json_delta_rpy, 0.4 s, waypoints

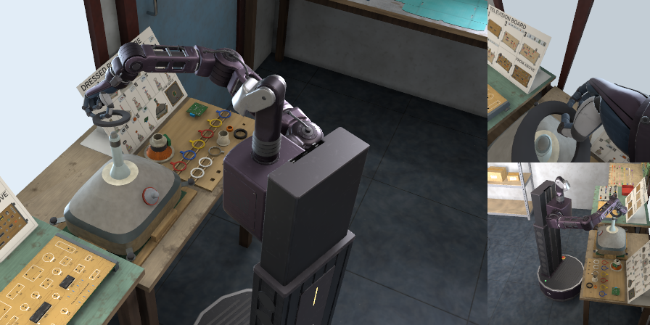R 510 180 1063, -25 30 -92, 86 50 -7, 7, tips 14 24 91, 15 49 93, 5 38 53, -9 35 47, -18 35 43. Base. Camera -601 732 2067, 50 -51 -70, -69 -73 3

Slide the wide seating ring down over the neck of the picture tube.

{"arm": {"position": {"x": -2.9, "y": 4.4, "z": -6.3}, "rotation": {"roll": 0.0, "pitch": 0.1, "yaw": 0.3}, "grip": 0.00, "thumb": {"thumb_x": 0.1, "thumb_y": 8.1, "thumb_z": -5.0}, "index": {"index_x": 3.4, "index_y": -13.4, "index_z": -8.7}, "ring": {"ring_x": -0.3, "ring_y": -0.6, "ring_z": 0.8}, "little": {"little_x": 0.3, "little_y": 0.0, "little_z": -0.2}}, "base": {"forward": 0.2, "left": 0.0, "turn_left": 0.0}}
